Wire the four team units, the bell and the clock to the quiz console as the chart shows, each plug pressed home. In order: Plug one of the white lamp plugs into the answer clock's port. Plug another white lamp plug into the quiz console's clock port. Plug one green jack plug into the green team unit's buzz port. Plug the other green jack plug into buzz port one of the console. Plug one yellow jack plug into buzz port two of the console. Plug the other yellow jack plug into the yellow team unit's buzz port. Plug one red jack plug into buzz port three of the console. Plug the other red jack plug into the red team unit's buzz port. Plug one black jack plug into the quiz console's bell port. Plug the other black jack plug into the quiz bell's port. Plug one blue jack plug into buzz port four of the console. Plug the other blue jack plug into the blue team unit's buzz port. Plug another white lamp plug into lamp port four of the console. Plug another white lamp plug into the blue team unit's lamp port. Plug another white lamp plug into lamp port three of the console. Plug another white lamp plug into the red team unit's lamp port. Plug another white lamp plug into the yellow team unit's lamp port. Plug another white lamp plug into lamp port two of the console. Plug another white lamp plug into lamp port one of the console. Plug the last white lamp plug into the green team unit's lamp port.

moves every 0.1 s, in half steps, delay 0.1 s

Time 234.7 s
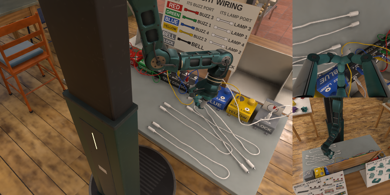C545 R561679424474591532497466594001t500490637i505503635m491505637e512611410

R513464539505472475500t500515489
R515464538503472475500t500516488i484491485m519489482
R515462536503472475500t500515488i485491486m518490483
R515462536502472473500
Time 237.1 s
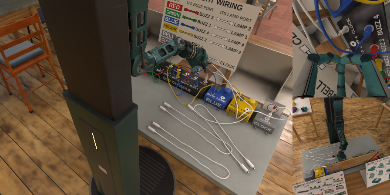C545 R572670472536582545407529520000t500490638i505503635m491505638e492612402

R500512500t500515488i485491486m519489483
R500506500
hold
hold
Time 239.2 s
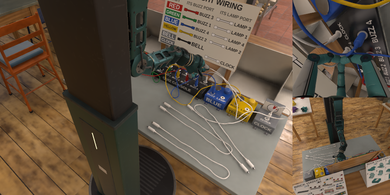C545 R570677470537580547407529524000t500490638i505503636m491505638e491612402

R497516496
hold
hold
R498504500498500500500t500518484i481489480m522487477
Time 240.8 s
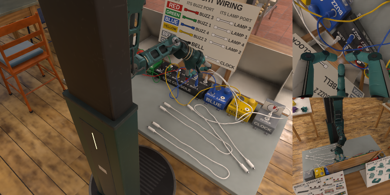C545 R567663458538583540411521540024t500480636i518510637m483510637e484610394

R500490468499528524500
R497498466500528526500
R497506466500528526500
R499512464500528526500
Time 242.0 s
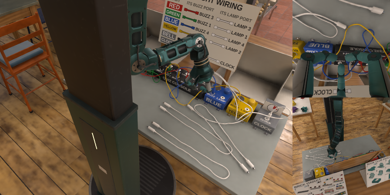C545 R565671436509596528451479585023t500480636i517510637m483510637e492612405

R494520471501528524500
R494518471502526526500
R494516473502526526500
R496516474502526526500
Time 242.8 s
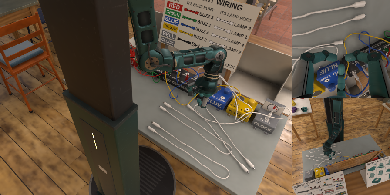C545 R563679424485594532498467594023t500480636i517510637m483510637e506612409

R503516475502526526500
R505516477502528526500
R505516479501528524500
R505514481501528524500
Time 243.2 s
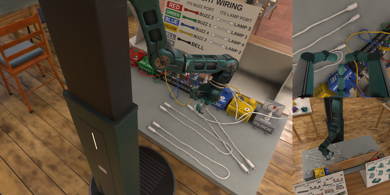C545 R564682419476589538523468592023t500480636i517510637m483510637e516610409

R502510484503526524500
R502506486503522520500
R501504490502516516500
R499502496499508510500
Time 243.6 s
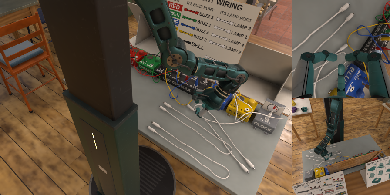C545 R564684416469584544543471585023t500480636i517510637m483510637e527607407

hold
R500500500
hold
hold
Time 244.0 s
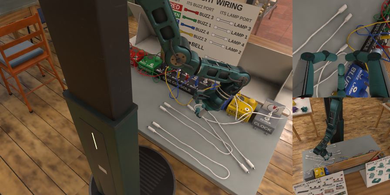C545 R564684416468583545546473584023t500480636i517510637m483510637e530605406

R490524517
R481544535500498500500
R479546535
R483536525
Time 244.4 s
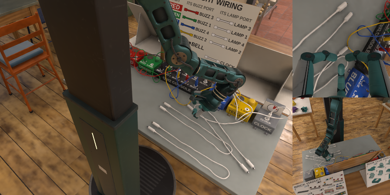C545 R561690420467583544545473585023t500480636i517510637m483510637e530605408

R490526514
R495518507
R498510502
R500506502
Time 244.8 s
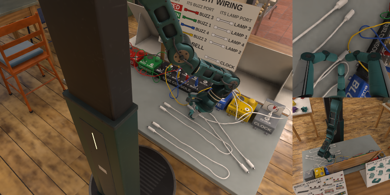C545 R559695423467583544545473585023t500480636i517510637m483510637e532604409

hold
hold
hold
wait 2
R500502498t500504500i496497500m505497500
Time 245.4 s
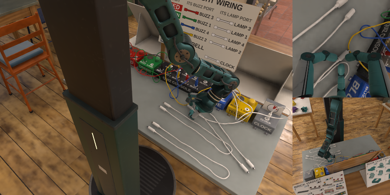C545 R560695423467583544545473585023t500480636i517510637m483510637e533604409

R499504496
R499504496t500504500i495497500
Rt500504500i495497500m505497500
Rt500504500i495497500
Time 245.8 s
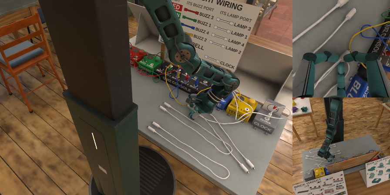C545 R560696422468583544545472585014t500484636i513507637m487507637e533604409

Rt500504500i495497500m504497500
Rt500504500i500500499m505497499
Rt500499500i499499499m501500499
R498504500t500503497i494497496m506497496
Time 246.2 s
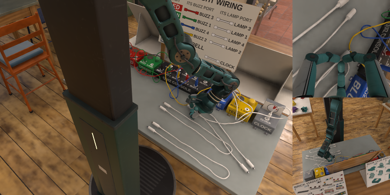C545 R560696422467583544545472585007t500488637i511506637m491505637e533604409

Rt500504497i493496496m506496495
Rt500504498i494497497m505497496
R498500500i495497498m506497496
R498494500t500504497m507496495
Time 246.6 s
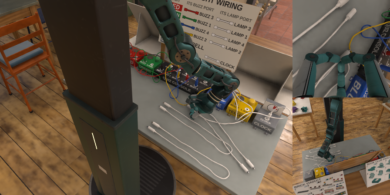C545 R560696422467583544545472585005t500488636i508504634m491505637e533604409

R498486500t500505497i496498499
R500474502t500505497i496498498m508495494
R500466502t500506496i495497497
R500476500m510494493
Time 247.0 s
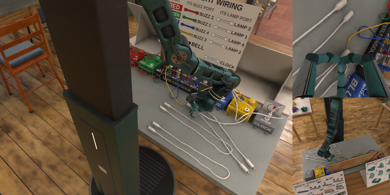C545 R559691423467584544545473585002t500489636i505503634m491505637e528606409

R500490500t500507495i494497496m510494492
Ri494496495m511494491
Rt500508495i493496495m512493491
Rt500508494i492496494m512493490
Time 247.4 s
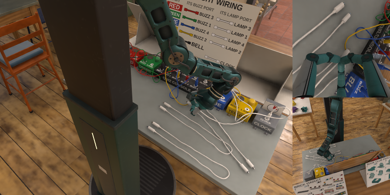C545 R559690423467583544545473585001t500489636i505503634m491505637e528606409

Rt500509494i492495494m513492490
R502498498500498498500i491495493m514492489
R513486490494492489500t500510493i490494492m515492488
R524474483487486478500t500511492m515491487
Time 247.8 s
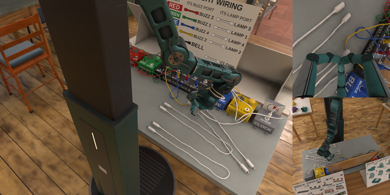C545 R560689422468584544544472585001t500489636i505503634m491505637e528606409

R532466481484484472500i489494491m516491487
R533466487484482470500t500512491i488493490m517490486
R536468497484482470500m517490485
R535472505484482470500t500513490i487492489m518490484
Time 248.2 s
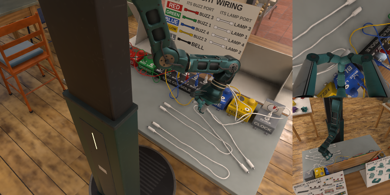C545 R567683419481593531528475593001t500490637i505503634m491505637e520609410

R538474509484482470500i486492488m519489483
R536478511484482472500
R532478512484482472500
R530476512484484470500
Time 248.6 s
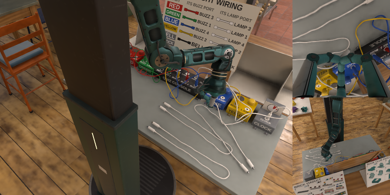C545 R575678420498598518511482598001t500490637i505503634m491505638e514610411

R528474510485484468500t500514489
R527474508486484470500
R527472506486484470500
R527468506486484470500
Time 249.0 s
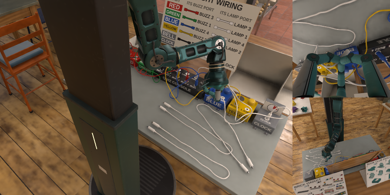C545 R581672422518598508496492600001t500490637i505503634m491505638e509611412

R528466510485484468500
R528468512485484468500
R529470516487482467500
R527470518488482469500
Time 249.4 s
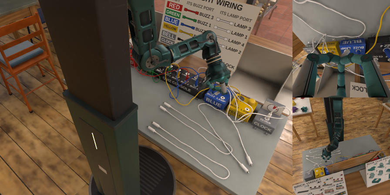C545 R588665424540592502484505599001t500490637i505503634m491505638e504612411

R528472524487482467500
R524474529488484469500
R518480528490486475500t500515488i485491486m520488481
R513486522493488481500t500514489i486492487m519489482
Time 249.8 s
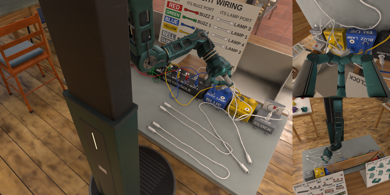C545 R594659429558581500475518595001t500490637i505503634m491505638e500612410

R506494513496492488500
hold
R500500500
hold
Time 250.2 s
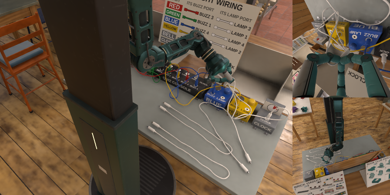C545 R595658432564577501472522593001t500490637i505503634m491505638e499612409

hold
R504524501495500495500
R508550503490500487500
R509562505488500486500
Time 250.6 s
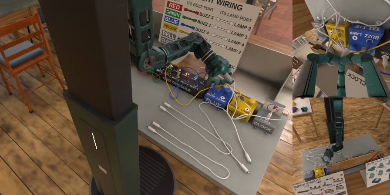C545 R596661432566575499472525593001t500490637i505503634m491505638e500612410

R509556505488500486500
R505542503493500491500
R500526502
R500512500
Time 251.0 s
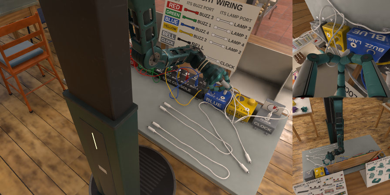C545 R597671432572569495475533591001t500490637i505503634m491505638e503612413

R500504500
hold
R500502500
hold
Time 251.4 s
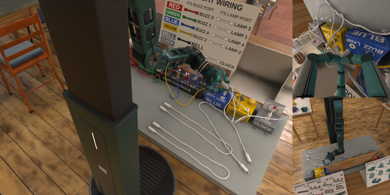C545 R597673432572569495475533591001t500490637i505503634m491505638e504612414

hold
hold
R500502500
R498506498
R498510498
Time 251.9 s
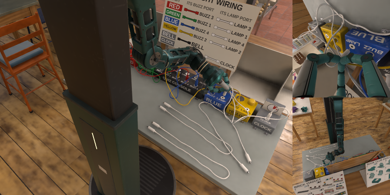C545 R597673432572569495475533591001t500490637i505503634m491505638e504612414

R498512498500502500500
R498512500
R498510500
R496512499
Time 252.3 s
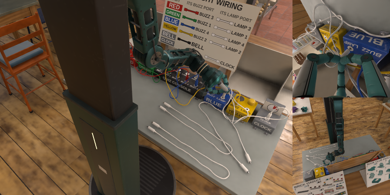C545 R597675432572569494476533591001t500490637i505503634m491505638e505612414

R496510499
R494512499t500515488i485491486m521488481
R494516499t500516487i483490484m522487479
R494520499500500502500t500518485i481489481m524486476
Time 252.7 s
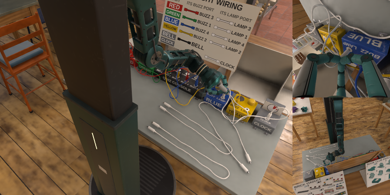C545 R596676432572569494476533591001t500490637i505503634m491505638e505611415

R496522499t500519484i480489480m525486474
R496524499
hold
hold
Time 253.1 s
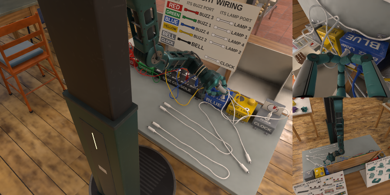C545 R596678432573568495476533591001t500490637i505503634m491505638e506611415

hold
R498506498500500502500t500516486i484490483m522487478
R500498498500500500500t500505493i495497493m510494489
R502496500t500494498i508505500m496502497
R498494500t500490500i512507502m492505499
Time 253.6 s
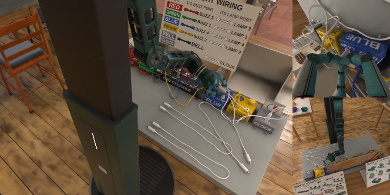C545 R596678432573568495476533591001t500490637i505503634m491505638e505612415

R484484500t500489501m490505500
R468474500t500494502
R456462504t500499500m497502501
R452456503502502502500
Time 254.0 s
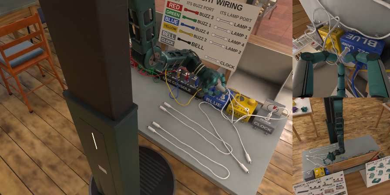C545 R593675432573568495476533591022t500479637i516509636m483510636e502612413

R451466493508508511500
R451480483511514523500
R453492480514516530500
R455502482515514532500m501500500
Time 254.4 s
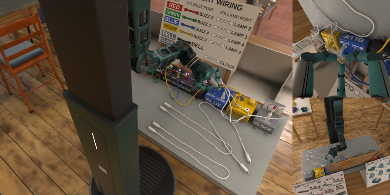C545 R582668431567574494479527594023t500480636i517510636m482510637e495612406

R457512484515512534500
R460518485515512534500
R460522485513514535500
R459524483513514535500
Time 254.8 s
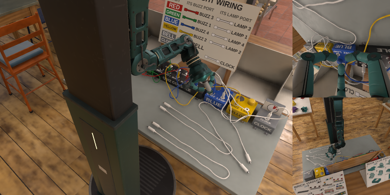C545 R573670428547588497483512598023t500480636i517510636m483510637e493612404

R459524483515514534500
R457522482515514532500
R455520482513514533500
R453518482513512535500
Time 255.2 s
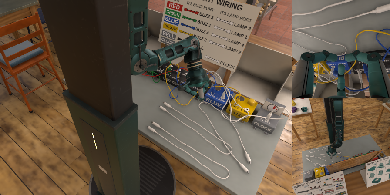C545 R563675424524597503492499600022t500480636i517510636m483510637e492612405

R453516484515512534500
R453516484515512534500
R453516482515512534500
R453516482515514532500
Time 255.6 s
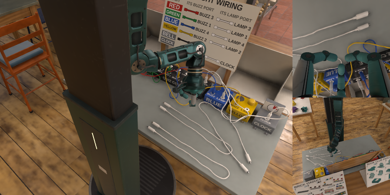C545 R553679421501599512503488599022t500480636i517510636m483510637e492612406

R453516482515514532500
R451518483515514532500
R451516483517514532500
R451514485515512532500
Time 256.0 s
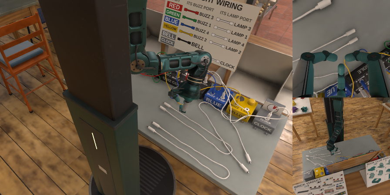C545 R542683417480595524516479596022t500480636i517510636m483510637e493612407

R458510488512510527500
R466506491509508521500
R481504495506504511500
hold
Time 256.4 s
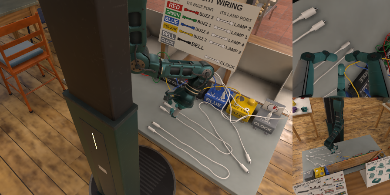C545 R533685415464587535528474592022t500480636i517510636m483510637e495612407

hold
hold
hold
R486522514
R474544530
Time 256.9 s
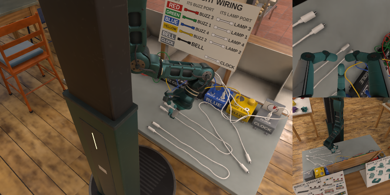C545 R532685415463586536529474592022t500480636i517510636m483510637e495612407

R472548530
R481536521
R488526512
R493518505
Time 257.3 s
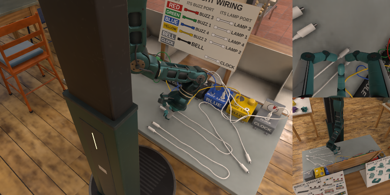C545 R527693420463586536529474592022t500480636i517510636m483510637e494612407

R498512502
hold
hold
hold
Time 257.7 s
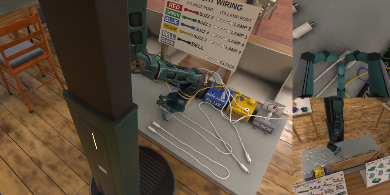C545 R527696421464586536529474592022t500480636i517510636m484509636e495612407

R496504501t500505500i496498500m503498501
hold
Ri496498500
R494504499t500504500i496498500m504498500
Rt500504500i496498500m504497500
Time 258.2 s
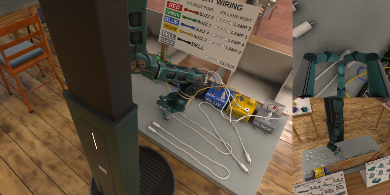C545 R527696421464586536529473592015t500485636i513508636m485508637e494612407

Rt500504500i496498500
Rt500499500i500500501m504497500
Ri501500500m505497500
hold
